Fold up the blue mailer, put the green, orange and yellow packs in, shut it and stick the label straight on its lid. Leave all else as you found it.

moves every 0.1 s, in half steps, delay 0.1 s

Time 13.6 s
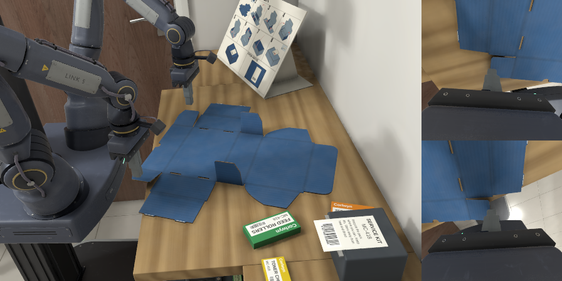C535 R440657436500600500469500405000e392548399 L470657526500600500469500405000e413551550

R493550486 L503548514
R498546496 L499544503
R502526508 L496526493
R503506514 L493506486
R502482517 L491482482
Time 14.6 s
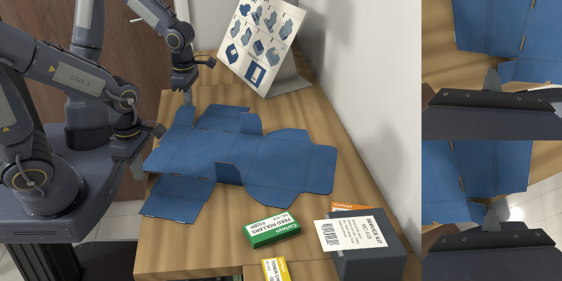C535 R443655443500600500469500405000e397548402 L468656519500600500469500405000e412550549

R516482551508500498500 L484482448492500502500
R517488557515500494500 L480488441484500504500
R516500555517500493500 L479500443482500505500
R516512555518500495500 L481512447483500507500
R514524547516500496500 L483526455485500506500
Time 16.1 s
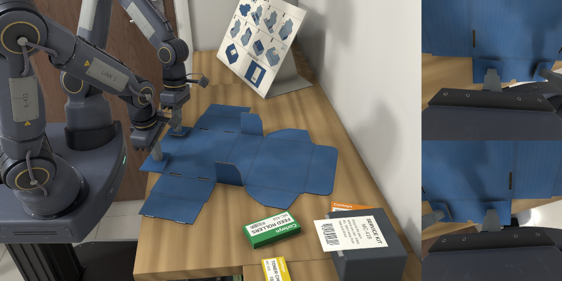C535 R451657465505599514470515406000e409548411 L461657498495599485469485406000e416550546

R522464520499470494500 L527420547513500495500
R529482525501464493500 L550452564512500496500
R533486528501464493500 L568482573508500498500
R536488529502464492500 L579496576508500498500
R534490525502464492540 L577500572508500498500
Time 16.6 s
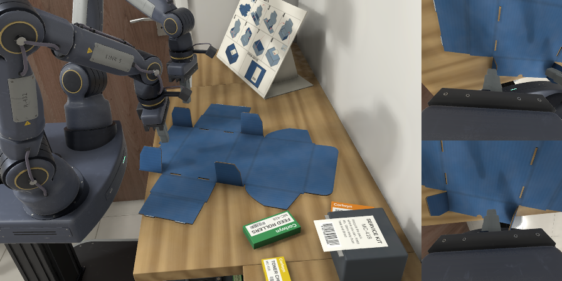C535 R459651472506598516502516401000e413550412 L476646515498600495469495405000e414550548

R532494522501462493540 L577502572507500496500
R531498520501462493540 L577506572505500497500e549520508
R526502515501464493540 L570520567505500497500e553526510
R521504509500464491540 L560538558504500498500e554528508
R518506504498462492540 L551552550
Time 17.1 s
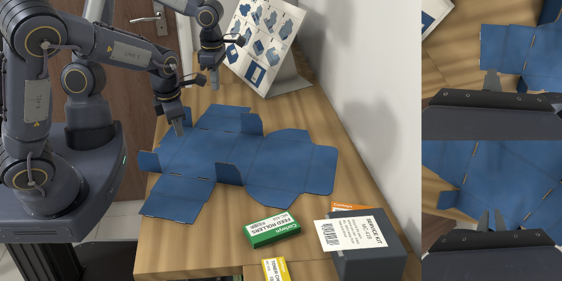C535 R466651476506598519533516407027e421553414 L494649532500600499469499405000e427556550

R520506503498462492540 L540556542
R517510502498464492540 L522538525
R517510502498464492536
R519510501499464494500e529518491 L499498498
R520512499499464494500
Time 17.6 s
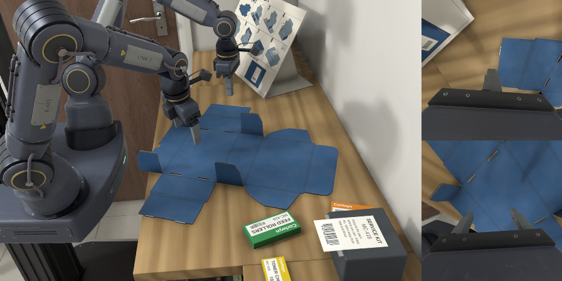C535 R472654477506598519567510427099e428556413 L501658539500600500469500405000e434560551

R518512500498464492500
R517512502498464492500
R519512501498464492500
R521510500498464492500
R518510500498464492500
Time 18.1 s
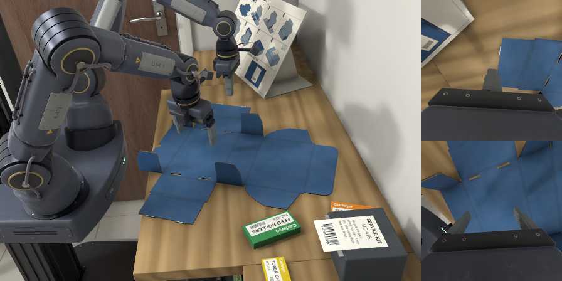C535 R478657478506598519589503454099e434561412 L501658539500600500469500405000e434560551

R516510501499466494500
R509506500500480496500
hold
hold
L497498499
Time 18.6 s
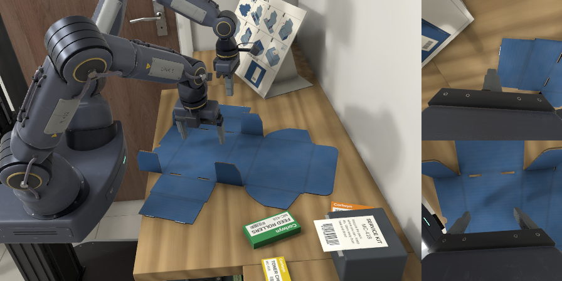C535 R481659478506598520595500469099e436563411 L501658539500600500469500405000e434560551

hold
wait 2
R501518497
R501536497500502500500 L499502498
R501536497 L503520496
R499524498 L504538495500502500500
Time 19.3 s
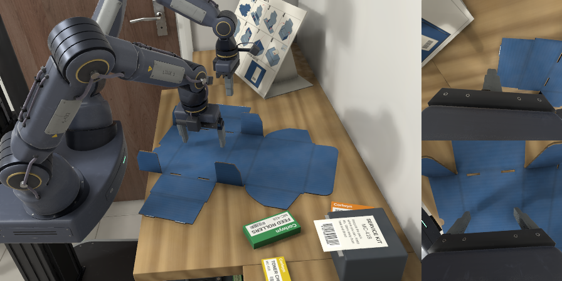C535 R481664478506598520595500468099e439565412 L502659539500600500469500405000e435561551

R497518499 L502538495
R497520499 L499528494
R497522499 L499512489
L496504484
hold
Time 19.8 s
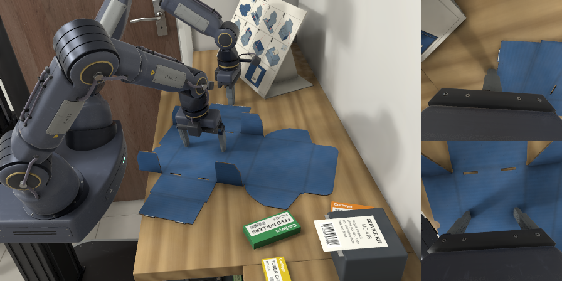C535 R481665478507598520595500468099e440565412 L502667537500600500468500405000e439563550

L495496491
L495486491
L497474490
L494460485
L492452477
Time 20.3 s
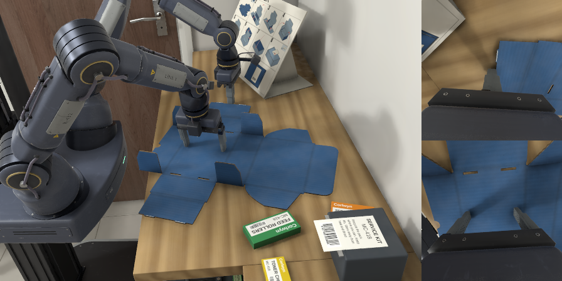C535 R481665478507598520595500468099e440565413 L502663537500600501468501405000e437561549

L489450470
L488458468
L497472490
L506494520
L511520533
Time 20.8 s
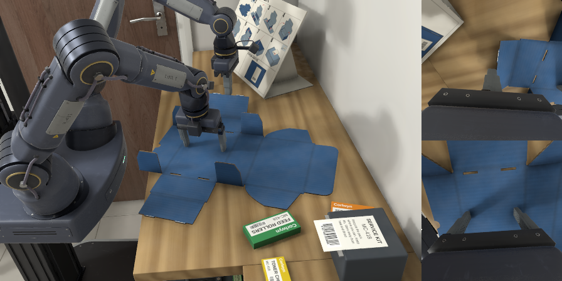C535 R481665478507598520595500468099e440565413 L501654535500600500468500405000e433559549

L509542529
L504552516
L499550503
L496532488
L492506481
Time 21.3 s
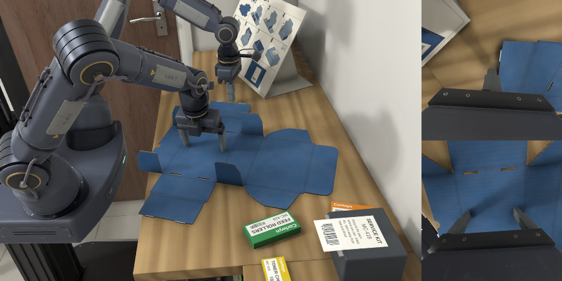C535 R481665478507598520595500468099e440565413 L502665538500600500468499405000e439563550

L491480480498500501500
L492464481492500502500
L490460476480500506500
L487462466472500511500
L484470457468500512500
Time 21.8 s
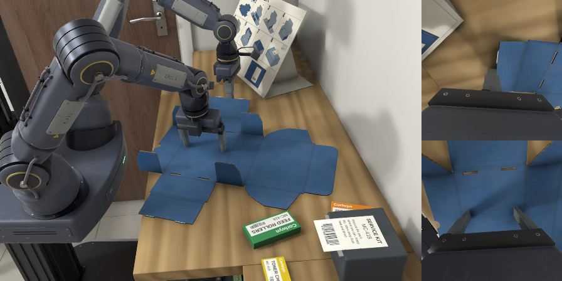C535 R481665478507598520595500468099e440565413 L501659534497600491468491406000e435562552

L481482447467502511500
L481494447473502510500
L485494458485500506500
L486480465496500500500
L487464466507500496500
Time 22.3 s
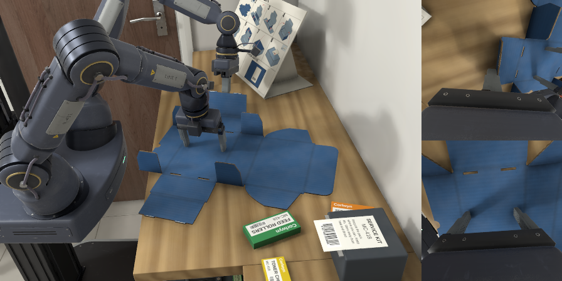C535 R481665478507598520595500468099e440565413 L497654522490595471469470410000e435562554

L485456458513500495500
L482456453516500496500
L481462447518500495500
L478470441518500495500
L477480435517500493500
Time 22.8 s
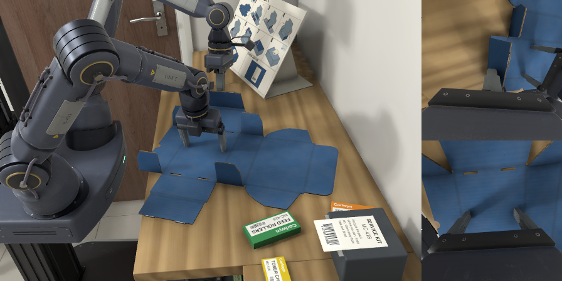C535 R481665478507598520595500468099e440565413 L493644511494599484468483407000e429556546

L477492435517500493500
L479502439517500493500
L483506455516500496500
L499492503510500497500
L513474550
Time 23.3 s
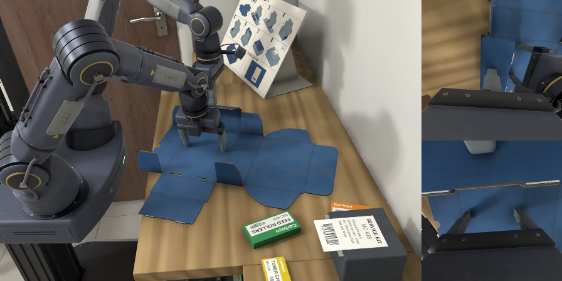C535 R481665478507598520595500468099e440565413 L488643497500600499467499405000e429554539

L503466573
L477468569
L441478547
L415490527
L403498518
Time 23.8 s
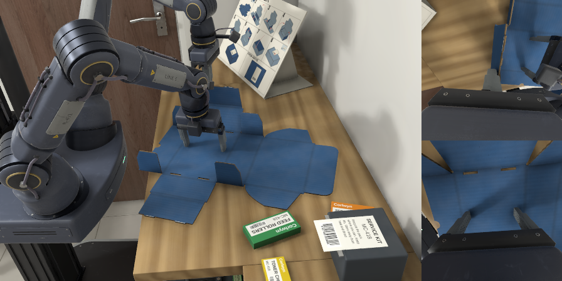C535 R481665478507598520595500468099e440565413 L479636513500600499468500405000e414550547

L405506512
L407522504
L413538499
L425554495
L443564494
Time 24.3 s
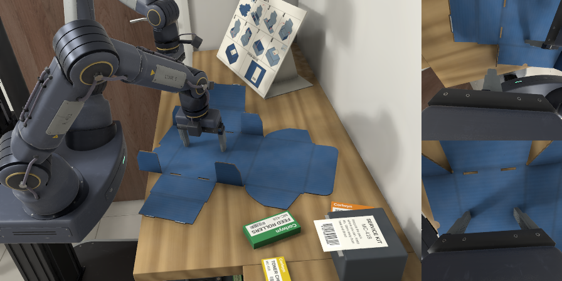C535 R481665478507598520595500468099e440565413 L455643514501600500468500405000e397549553

L469574496
L494572497
L515542494
L525508491
L528482492
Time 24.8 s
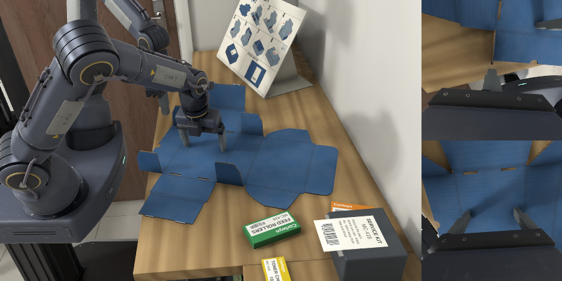C535 R481665478507598520595500468099e440565413 L454657512500600500468500405000e406549550

L527470490501500502500
L532468488502500504500
L541470483503500505500
L551476480503500505500
L554484478501500506500
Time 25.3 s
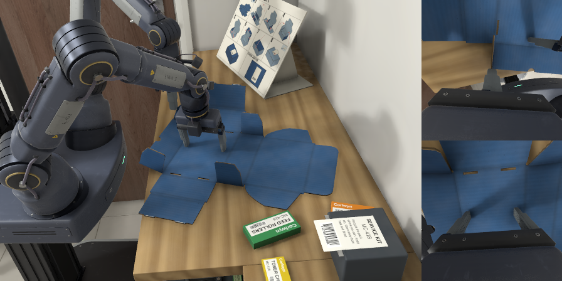C535 R481665478507598520595500468099e440565413 L461650510495600502468500405000e412549547

L552494479502500508500
L549502481502500508500
L545512483501502506500
L540520486503500505500
L530524489502500504500
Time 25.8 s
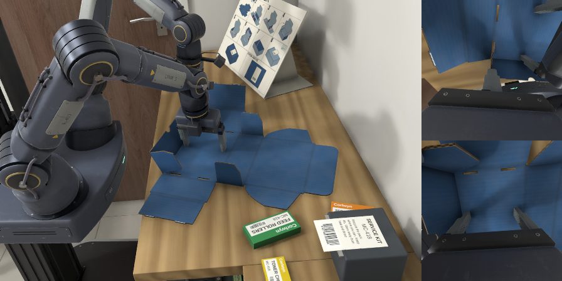C535 R481665478507598520595500468099e440565413 L473648504489599504467500405000e425553541

L520524491
L510520497
hold
L495512503500500504500
hold
